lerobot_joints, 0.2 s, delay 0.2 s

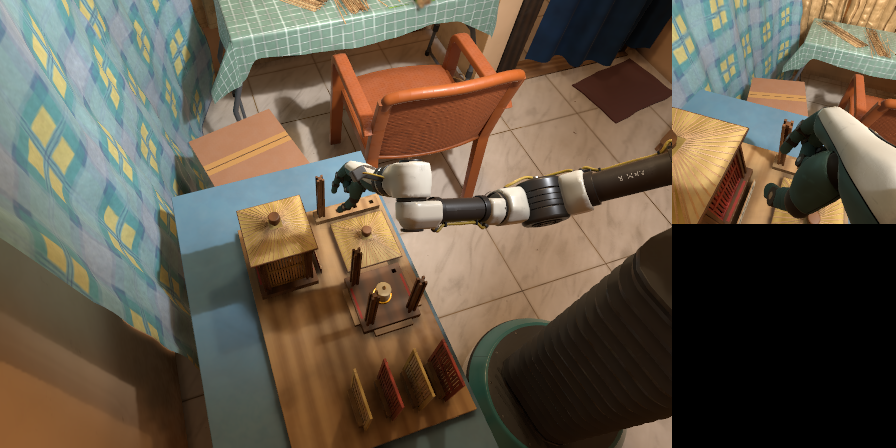R joints 38 25 68 -17 -80 98, 586 -549 262, 50 -7 -86, -16 -99 -1, 23, tips 15 20 124, 15 74 125, 7 43 74, -10 40 66, -22 39 59. Torso joints 431. Base. Camera 844 -23 1100, -23 -47 -85, -91 42 1
{"j1.pos": 38.2, "j2.pos": 24.8, "j3.pos": 68.1, "j4.pos": -17.1, "j5.pos": -80.0, "j6.pos": 97.6, "grip.pos": 24, "thumb_x.pos": 15.1, "thumb_y.pos": 19.9, "thumb_z.pos": 124.1, "index_x.pos": 15.1, "index_y.pos": 73.6, "index_z.pos": 125.2, "middle_x.pos": 6.6, "middle_y.pos": 43.1, "middle_z.pos": 73.7, "ring_x.pos": -10.1, "ring_y.pos": 40.1, "ring_z.pos": 65.7, "little_x.pos": -21.7, "little_y.pos": 39.1, "little_z.pos": 59.1, "t1.pos": 430.8, "forward.pos": 0.0, "left.pos": 0.0, "turn_left.pos": 0.0}

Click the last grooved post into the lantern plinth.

{"j1.pos": 44.1, "j2.pos": 31.4, "j3.pos": 47.2, "j4.pos": -12.7, "j5.pos": -63.3, "j6.pos": 95.8, "grip.pos": 24, "thumb_x.pos": 15.2, "thumb_y.pos": 20.0, "thumb_z.pos": 124.1, "index_x.pos": 15.1, "index_y.pos": 73.4, "index_z.pos": 125.2, "middle_x.pos": 6.6, "middle_y.pos": 43.2, "middle_z.pos": 73.9, "ring_x.pos": -10.1, "ring_y.pos": 40.0, "ring_z.pos": 64.9, "little_x.pos": -21.6, "little_y.pos": 39.2, "little_z.pos": 58.5, "t1.pos": 430.8, "forward.pos": -0.1, "left.pos": 0.0, "turn_left.pos": 0.0}
